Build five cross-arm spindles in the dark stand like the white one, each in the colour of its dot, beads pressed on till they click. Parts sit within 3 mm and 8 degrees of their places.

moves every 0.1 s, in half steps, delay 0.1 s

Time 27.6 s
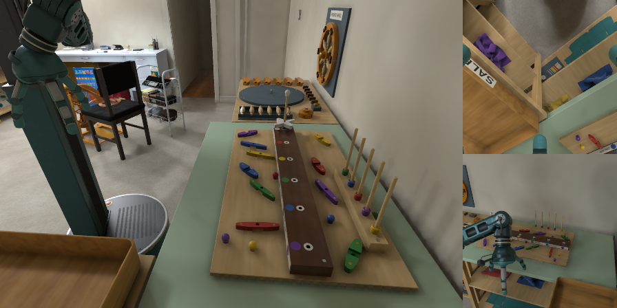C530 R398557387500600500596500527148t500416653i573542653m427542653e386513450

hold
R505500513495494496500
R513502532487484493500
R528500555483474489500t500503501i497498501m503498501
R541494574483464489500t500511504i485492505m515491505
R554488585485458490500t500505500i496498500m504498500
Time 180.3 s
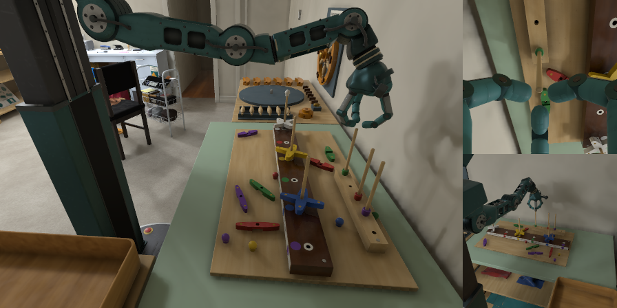C530 R582570401500600500425500566020t500482637i516509636m484509636e504522421

R500518500500498500500
R500536500
R500540500
R502530500
R500520500
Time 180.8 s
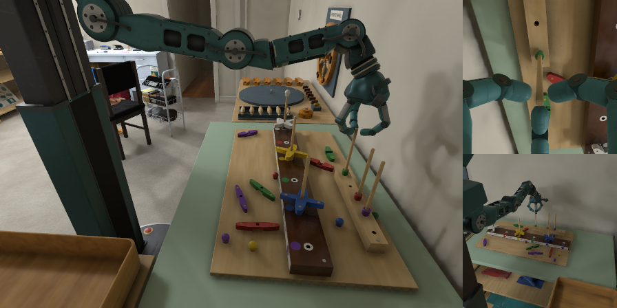C530 R582577401500600500424500565020t500482637i516509636m484509636e504525421

R500512500
R500506500
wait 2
Rt500503500i498499500m502499500
Rt500505500i496498500m504498500
Rt500505500
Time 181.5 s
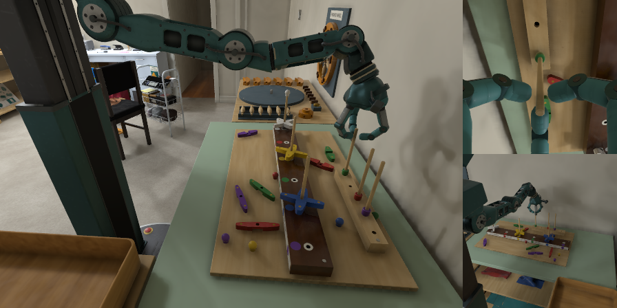C530 R582579401500600500424500565019t500482637i515509636m485509636e504525421

Rt500505500i496498500m504498500
Rt500504500i496498500m504498500
Rt500504500i496498500m504498500
Rt500505500i496498500m504498500
Rt500502498i497499498m502499498
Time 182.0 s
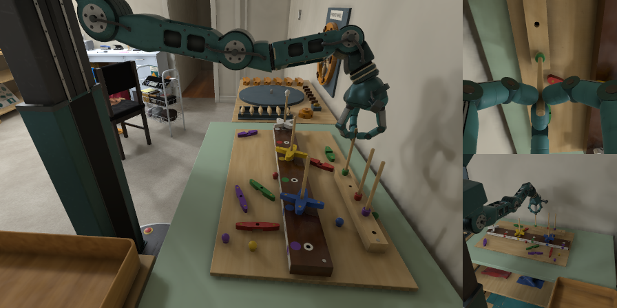C530 R582579401500600500424500565005t500490637i510506637m490506637e504525421

Rt500506495i491495493m509495493
Rt500510491i486492487m514492487
Rt500511491i485491486m516491486
R500494500
R500484500
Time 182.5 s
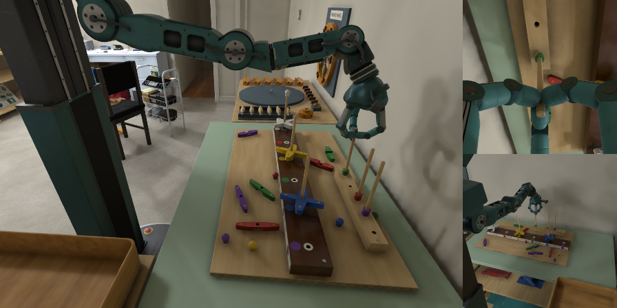C530 R582579401500600500424500565003t500491635i509505636m491505636e504525421

R500474500t500510492
R500468500
R500464500
R500466500
R500480500
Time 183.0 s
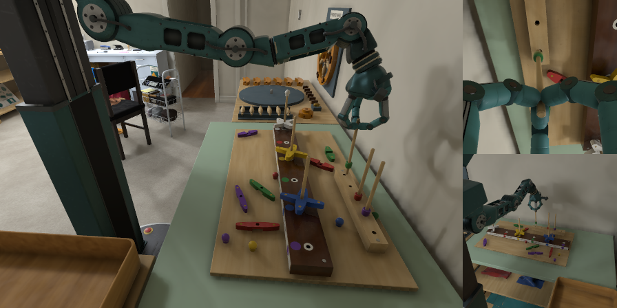C530 R582572401500600500424500565003t500491635i509505636m491505636e504523421

hold
hold
hold
hold
R479498496
R458498492
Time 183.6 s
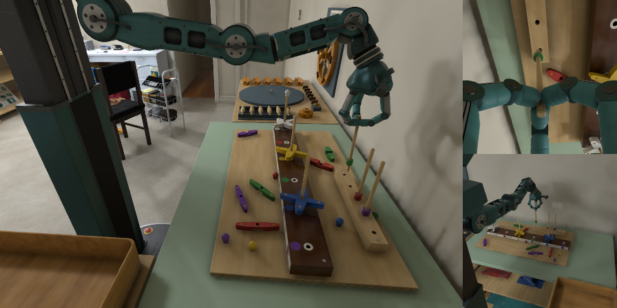C530 R582570401500600500424500565003t500491635i509505636m491505636e504522421

R434502487500500502500
R418498486503500504500
R403498485
R399498484503500504500
R403500483
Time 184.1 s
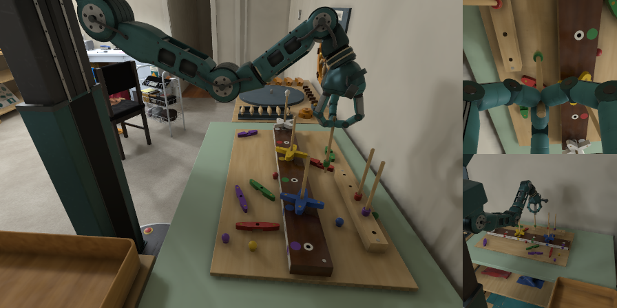C530 R563569397500600501424499565003t500491635i509505636m491505636e496545419

R411500484503502504500
R430506488
R454512493501502504500
R477512497
hold
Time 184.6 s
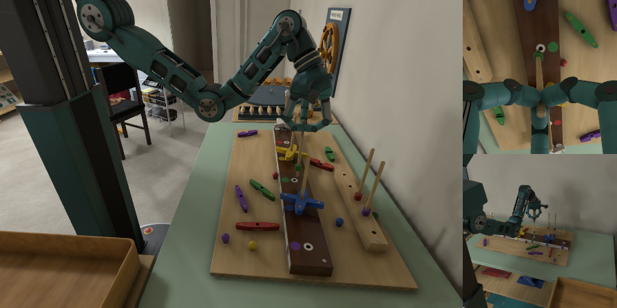C530 R545571394498600502425497566003t500491635i509505636m491505636e487559416

hold
hold
hold
R500504500
R500508500500500502500
R500512502
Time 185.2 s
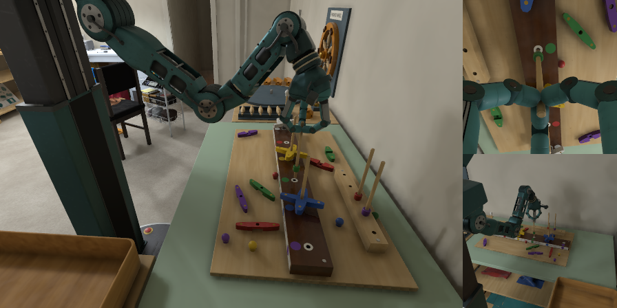C530 R544571394498600502425497566003t500491635i509505636m491505636e486559416

R500510502
R500512502t500509493i484492486m516492486
R500510500
R500510500
R500510500
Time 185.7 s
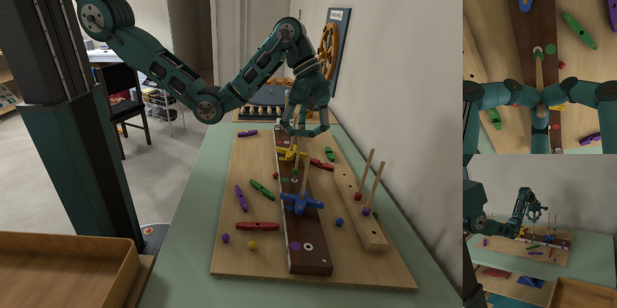C530 R544574395497600502425496566003t500491635i509505636m491505636e485560416

R500512500
R500510500
R500510500
R500510500
R500510500
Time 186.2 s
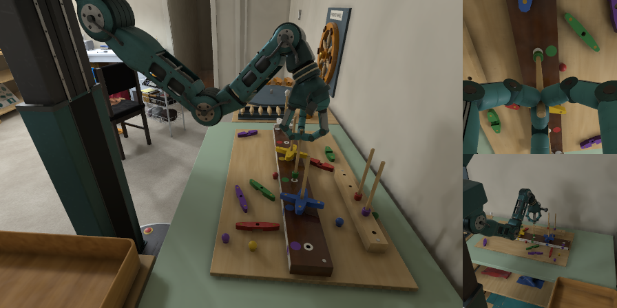C530 R544577395497600502425496566003t500491635i509505636m491505636e484562416

R500510500
R500510500t500508494i486493488m514493488
Rt500503498i494497496m506497496
Rt500499500i500500501m500500501
R498502500i501501500m499501500
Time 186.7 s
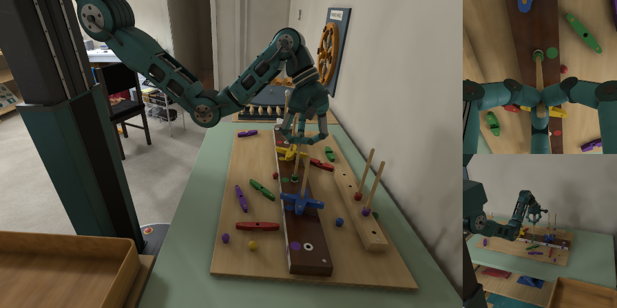C530 R544579395497600502425496566003t500491635i509505636m491505636e483563417

Rt500498500i502501500m498501500
Rt500498499i502501499m498501499
Rt500495500i504502500m496502500
Rt500493500i505503500m495503500
Rt500494501
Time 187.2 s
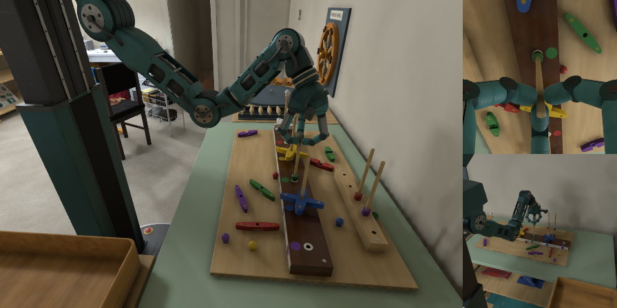C530 R544580395497600502425496566011t500487635i512507636m488507636e483563417

hold
Rm499501501
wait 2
R502470500
R507444493500504498500
R532444467496510493500
